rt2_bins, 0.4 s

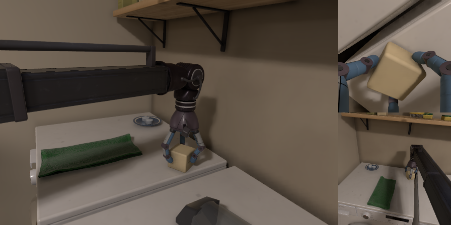R 253 -960 38, 0 0 -100, 88 47 0, 63, tips 0 -36 146, 38 18 146, -37 18 146. Camera -232 -607 362, 81 -50 -30, -51 -86 4

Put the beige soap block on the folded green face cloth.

0 128 128 138 128 128 128 167 128 128 128 128 128 128 128 128 128
